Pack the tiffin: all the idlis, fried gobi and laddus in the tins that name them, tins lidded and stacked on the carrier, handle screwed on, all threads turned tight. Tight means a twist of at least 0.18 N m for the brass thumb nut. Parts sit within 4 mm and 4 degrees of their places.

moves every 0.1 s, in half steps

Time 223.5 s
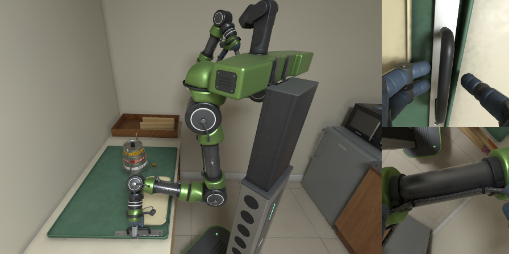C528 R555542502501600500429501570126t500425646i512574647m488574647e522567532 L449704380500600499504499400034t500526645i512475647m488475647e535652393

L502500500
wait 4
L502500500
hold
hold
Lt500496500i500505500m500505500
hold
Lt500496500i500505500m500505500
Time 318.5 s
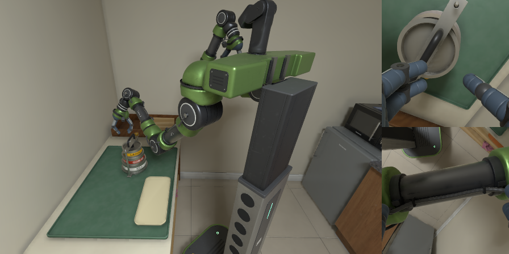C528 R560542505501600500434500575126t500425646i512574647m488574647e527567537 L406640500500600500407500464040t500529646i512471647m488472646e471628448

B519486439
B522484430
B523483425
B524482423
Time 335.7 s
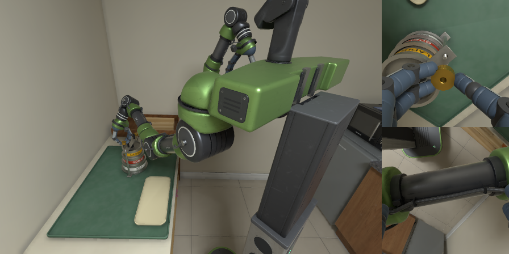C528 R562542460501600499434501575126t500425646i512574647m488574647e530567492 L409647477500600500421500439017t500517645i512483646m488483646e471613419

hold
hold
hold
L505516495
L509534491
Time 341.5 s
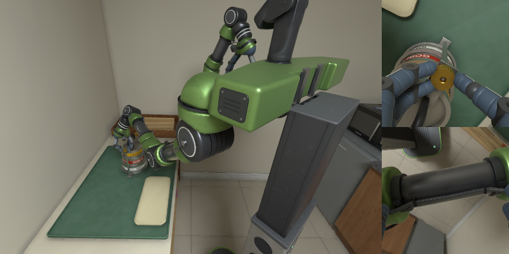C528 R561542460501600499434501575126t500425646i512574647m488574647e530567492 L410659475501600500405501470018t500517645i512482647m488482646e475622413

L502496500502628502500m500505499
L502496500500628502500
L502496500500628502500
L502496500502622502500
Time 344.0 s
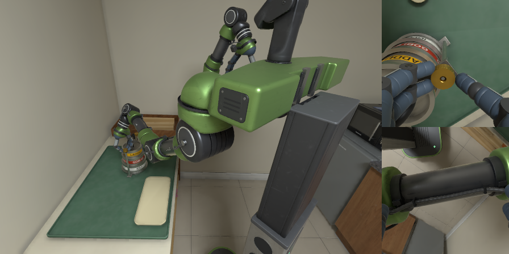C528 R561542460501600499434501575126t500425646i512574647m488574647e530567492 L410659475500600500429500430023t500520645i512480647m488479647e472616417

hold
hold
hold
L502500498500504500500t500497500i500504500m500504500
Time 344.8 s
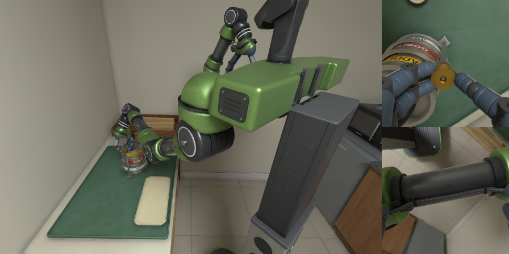C528 R562542460501600499434501575126t500425646i512574647m488574647e530567492 L410659475500600500423500436021t500519645i512481647m488482647e472616417

L500500500502592500500t500493497i500507497m500505498
L500498500500612502500t500495498i500505498m500503499
L500498500500622502500i500504499
L502498500500626502500t500495499m500503499
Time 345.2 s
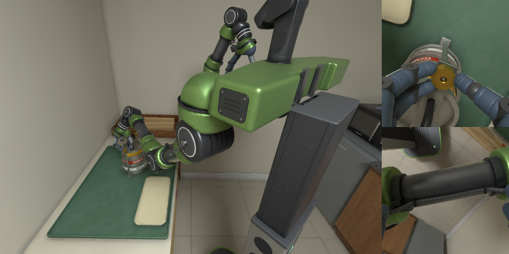C528 R561542460501600499434501575126t500425646i512574647m488574647e530567492 L410659476501600500401501486019t500518645i512482646m488482646e476624411

L502498500500628502500i500505499
L502498498500630502500
L502498498502624502500t500493498m500504499
L500498498502592502500t500492497i500505498
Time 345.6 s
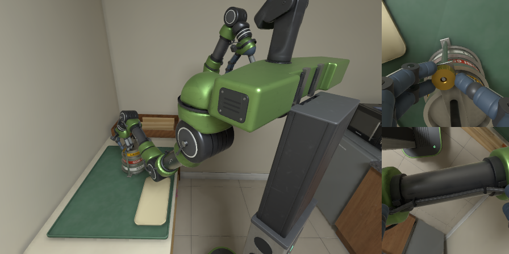C528 R561542460501600499434501575126t500425646i512574647m488574647e530567492 L410659476501600500413501550019t500518645i512482646m488482646e477630404

Lm500505499
L502498498502524502500
Li500506498
L502498498
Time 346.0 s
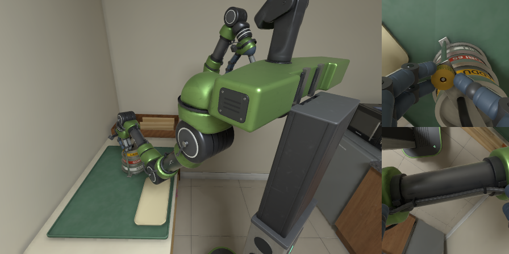C528 R562542460501600499434501575126t500425646i512574647m488574647e530567492 L410659476500600500422500563019t500518645i512482646m488482646e476632402

hold
Lt500495499i500504499m500504499
L502498498500496500500t500498500i500502500m500501500
L502498498500492500500t500501500i500499500m500499500
L502498498500480500500t500501500i500499500m500499500
L502498498500464500500m500499500
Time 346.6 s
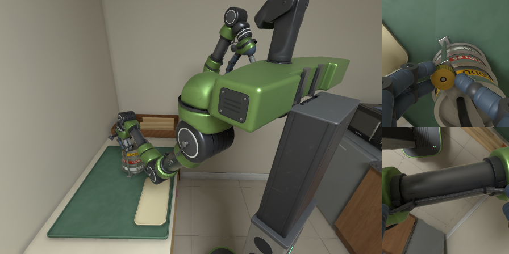C528 R562542460501600500434501575126t500425646i512574647m488574647e530567492 L410659476500600501420500561021t500519645i512481647m488481647e476632402

L501498496500436500500
L501498496500408500500
L499498496500388500500
L500498498500378500500t500500499
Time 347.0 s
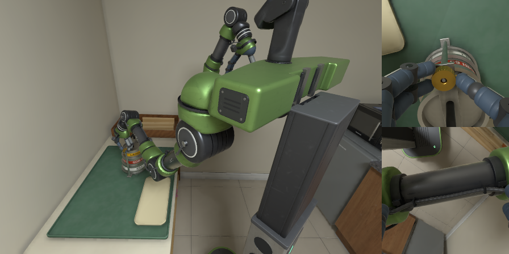C528 R561542460501600500434501575126t500425646i512574647m488574647e530567492 L410659475501600501406500533022t500520645i512481647m488480647e477630405

L500498498498372500500
L502496498498370502500
L502496498498370502500
L501496496498376502500
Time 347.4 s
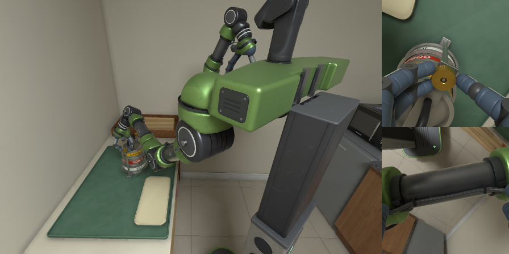C528 R562542460501600500434501575126t500425646i512574647m488574647e530567492 L410659475501600500405501468023t500520644i512481647m488480647e475622413

L501496496498408502500t500499500
hold
hold
hold
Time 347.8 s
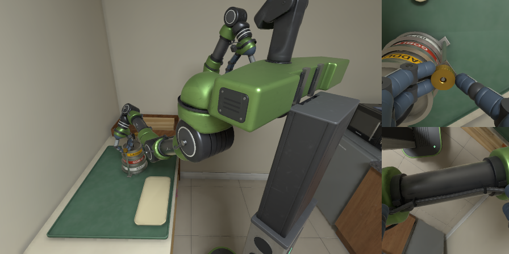C528 R561542460501600499434501575126t500425646i512574647m488574647e530567492 L410659475500600500430500429022t500520644i512480647m488480647e472615417

hold
hold
L500496498502504500500t500498501i500504500
L500496498502508500500i500505500
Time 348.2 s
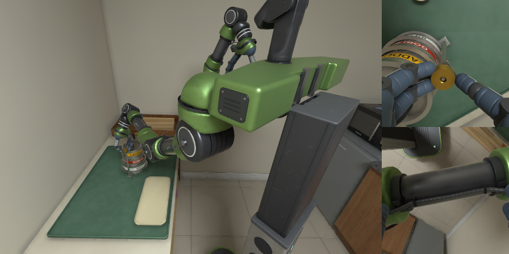C528 R562542460501600499434501575126t500425646i512574647m488574647e530567492 L410659475500600500431500428022t500519645i512481647m488480647e472615417

L500496498502520500500t500501501i500501500m500501500
L500498498500536500500t500498499i500503499m500504499
L500498500500564500500t500495497i500505497m500506498
L502500500500592500500m500506498
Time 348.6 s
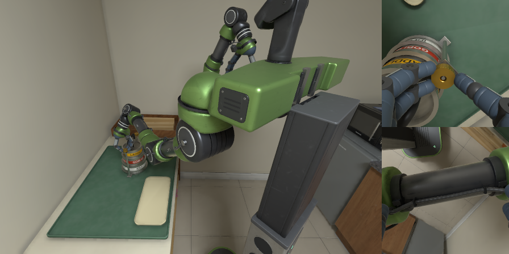C528 R562542460501600499434501575126t500425646i512574647m488574647e530567492 L410659476501600500417501444019t500518644i512481646m488482646e473618416

L502498498500612502500t500496499i500506498m500505499
L502498498500622502500
L500498498500626502500i500505499
L500498498500628502500t500495499
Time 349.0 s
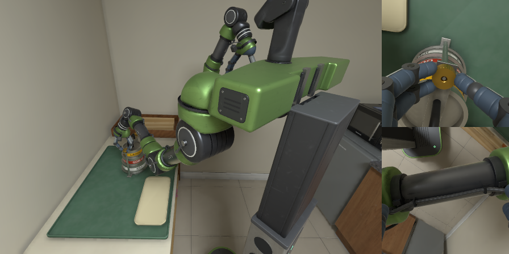C528 R562542460501600499434501575126t500425646i512574647m488574647e530567492 L410659476501600500400501503019t500519645i512482646m488483646e476626409

L500498498502630502500t500494498i500505499m500504499
L500498498502624502500t500493497i500506498m500505498
L500498498502592502500m500506498
L500498498502556502500t500493498
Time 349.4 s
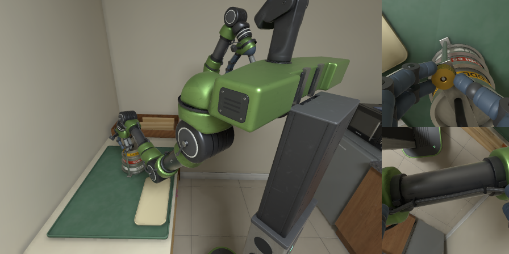C528 R562542460501600499434501575126t500425646i512574647m488574647e530567492 L410659476500600500416501555018t500518644i512482646m488483646e476631403

hold
hold
hold
hold
L499498496500494500500t500495499i500505499m500505499
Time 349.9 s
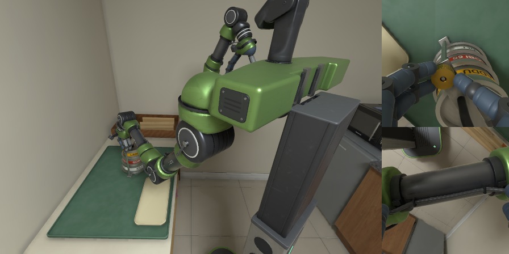C528 R562542460501600499434501575126t500425646i512574647m488574647e530567492 L410659476500600501423500564018t500517645i512482646m488482646e476632401

L499498496500490500500t500498500i500502500m500502500
L499498496500478500500t500501500i500499500m500499500
L499498496500464500500t500502500i500498500m500499500
L501500496500434498500
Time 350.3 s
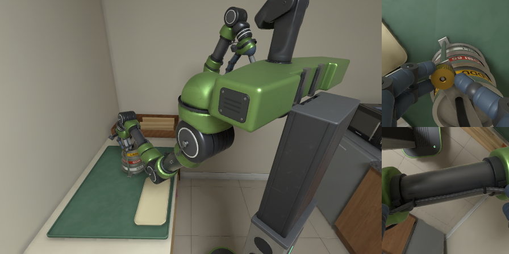C528 R562542460501600499434501575126t500425646i512574647m488574647e530567492 L410658476500600501418499557021t500519645i512481647m488480647e476631402

L501500496500408498500
L501498496500386500500
L502498498500376500500m500501499
L502498498498372502500
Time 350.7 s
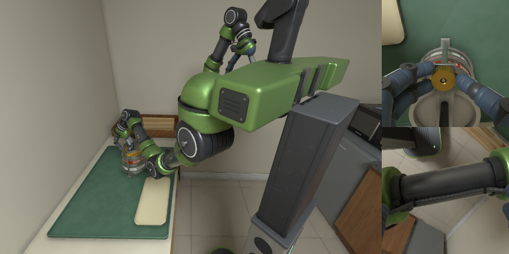C528 R561542460501600500434501575126t500425646i512574647m488574647e530567492 L410659475501600501400501510023t500520645i512480647m488480647e477628407

L502496498498370502500
L502496498498370502500
L499496496498376502500
L499496496498408502500
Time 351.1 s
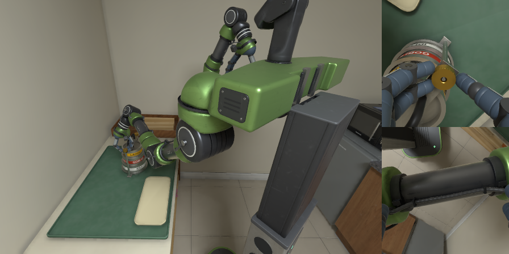C528 R561542460501600499434501575126t500425646i512574647m488574647e530567492 L410659475501600501416501446023t500520645i512480647m488481646e474619414

Lt500500499
L501496496500476500500
hold
hold
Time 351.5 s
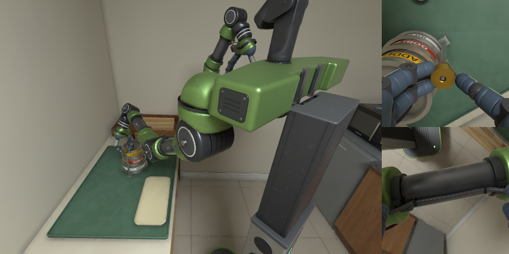C528 R562542460501600499434501575126t500425646i512574647m488574647e530567492 L410659475500600500431500427023t500520644i512480647m488480646e472615417

hold
L502498498500504500500t500499501i500505500m500499500
L504500497500510500500t500498501
L504500497500522500500i500501500
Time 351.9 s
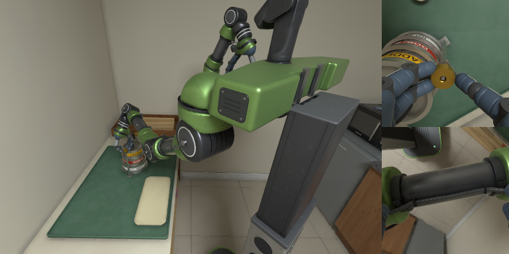C528 R562542460501600499434501575126t500425646i512574647m488574647e530567492 L410659475500600500430500429022t500519645i512481647m488480646e472615417

L502500498500536500500t500496500
L502498498500564500500t500499500i500503499m500501500
L502498500500592500500t500497499i500507498m500503499
L502498500500612502500t500498499
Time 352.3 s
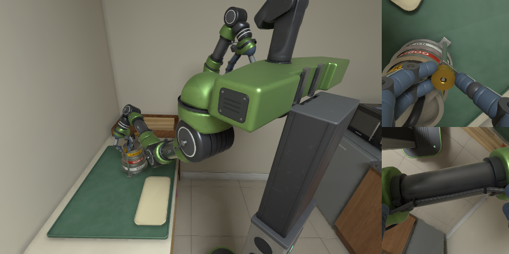C528 R561542460501600499434501575126t500425646i512574647m488574647e530567492 L410659475501600500410501456020t500519645i512482647m488480646e474620414

L500498500500622502500t500496499
L500498500500626502500t500495498m500503500
L500498500502628502500t500494498
L502498500502630502500
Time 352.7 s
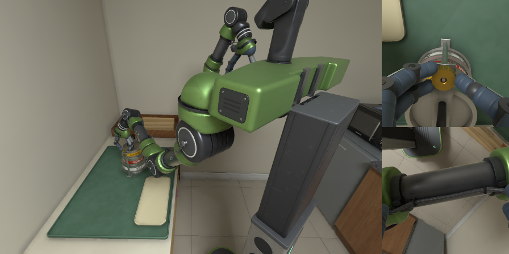C528 R561542460501600499434501575126t500425646i512574647m488574647e530567492 L410659476501600500402501519019t500518645i512483647m488481646e477628407

L502498500502624502500t500494498m500503499
L502498500502592502500t500493498i500505499m500504499
L502498500502556502500
Lt500492497i500506498
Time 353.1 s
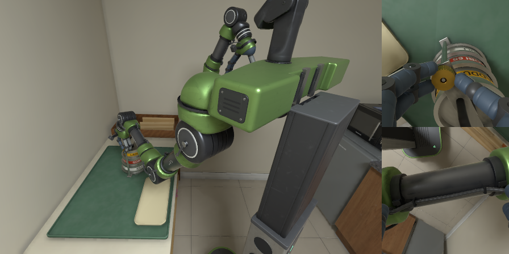C528 R561542460501600499434501575126t500425646i512574647m488574647e530567492 L410659476500600500421500562019t500518645i512483647m488481646e476631402

hold
Lm500505498
hold
Lt500494498i500505499m500504499
L502496498500496500500t500498500i500502500m500501500
L504496497500490500500t500501500i500499500m500499500
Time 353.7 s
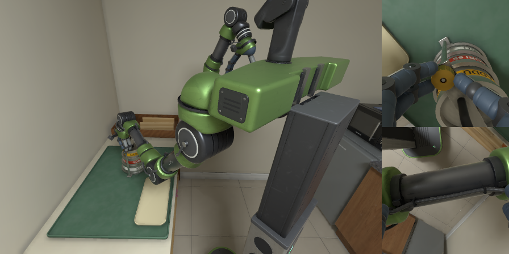C528 R561542460501600499434501575126t500425646i512574647m488574647e530567492 L410659476500600501423500563019t500518645i512483647m488481646e476632401

L502498498500478500500t500502500i500498500m500498500
L502498498500464500500
L502498498500436500500
L502498498498408500500m500501500
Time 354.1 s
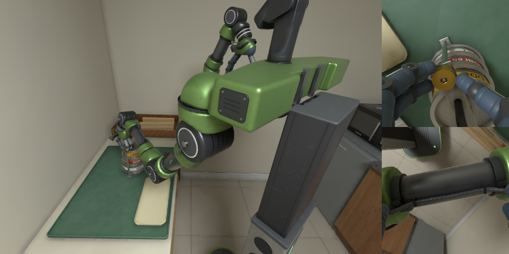C528 R561542460501600500434501575126t500425646i512574647m488574647e530567492 L410659476501600501414500550023t500520645i512481647m488479646e477631402

L502498498498388500500m500501500
L502498498498378502500
L501498496500372502500
L502496498500372502500
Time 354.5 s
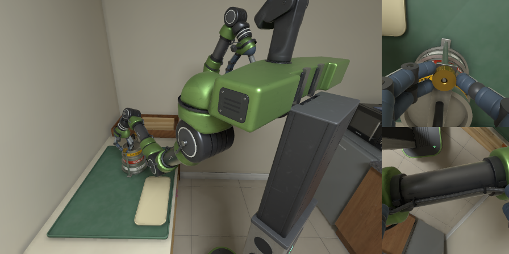C528 R561542460501600499434501575126t500425646i512574647m488574647e530567492 L410659475501600500400501493023t500521645i512481647m488480646e476626409

L500496498500370502500
L499496496498376502500
L499496496498408502500
L501496496498444502500i500499500
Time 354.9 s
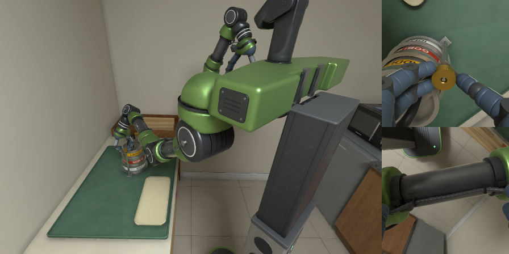C528 R561542460501600500434501575126t500425646i512574647m488574647e530567492 L410659475500600501424501435023t500520645i512481647m488480646e473617416

hold
hold
hold
hold
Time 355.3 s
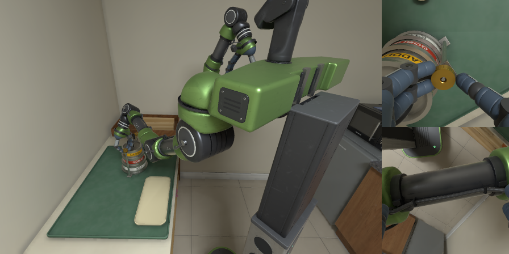C528 R562542460501600499434501575126t500425646i512574647m488574647e530567492 L410659475500600500431500427023t500520645i512480647m488480646e472615417

L500498498500504500500t500497500i500505499m500499500
L500498498500510498500t500496500i500506499
L500498498500522500500
L500498498500536500500t500499500i500502499m500502500
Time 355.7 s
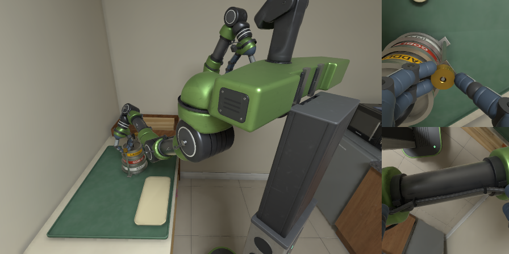C528 R562542460501600499434501575126t500425646i512574647m488574647e530567492 L410659475500600500427500431021t500518645i512482647m488479647e472616417

L500500500500564500500t500496498i500505498m500505499
L500500500500592500500t500493497i500508497m500507498
L502498500500614500500t500496498i500506498m500504499
L502498498500624500500t500495498i500506498
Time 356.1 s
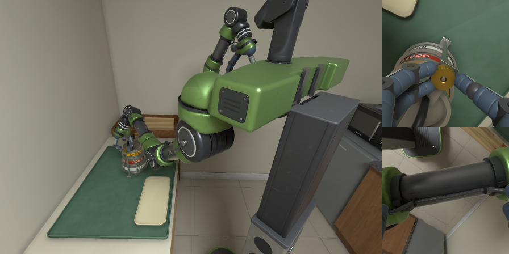C528 R562542460501600499434501575126t500425646i512574647m488574647e530567492 L410659476501600500404501471019t500518645i512482647m488482646e475622413

L502498498502628502500
L500498498502628502500
L502498498502628502500t500494498m500503499
L502498500502622502500t500493498i500507498m500504499
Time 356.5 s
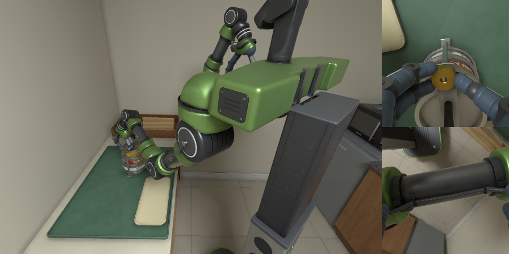C528 R561542460501600499434501575126t500425646i512574647m488574647e530567492 L410659476501600499407501536019t500518645i512483646m488482646e477629405

L502496498502592502500t500492498m500505499
hold
hold
hold
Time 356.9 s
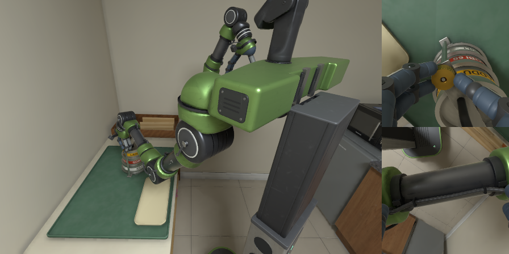C528 R561542460501600499434501575126t500425646i512574647m488574647e530567492 L410659476500600500422500563018t500518645i512483646m488482646e476631402

L502498498t500494498m500504499
Lt500493497
Lt500496499i500504499m500503499
L502498498500496500500t500499500i500501500m500501500
L502498498500492500500t500501500i500499500m500499500
L502498498500480500500t500502500i500498500m500498500
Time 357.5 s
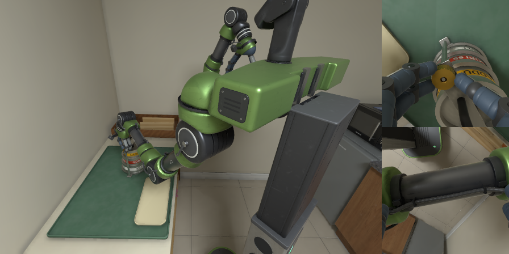C528 R562542460501600499434501575126t500425646i512574647m488574647e530567492 L410659476500600500422500562020t500519645i512482647m488482647e476631402

L500498498500466500500
L501498496500436500500
L499498496500408500500
L501498496498388500500
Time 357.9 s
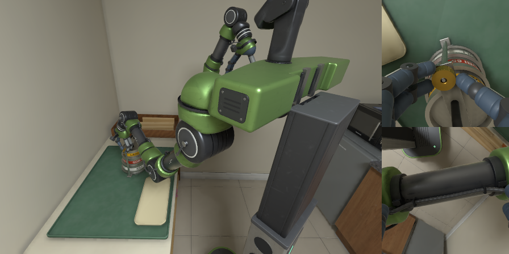C528 R561542460501600500434501575126t500425646i512574647m488574647e530567492 L410659475501600500408501540023t500520645i512481647m488480647e477630404

L502498498498376502500
L502498498498372502500
L500496498498370502500i500499500
L500496498498372502500
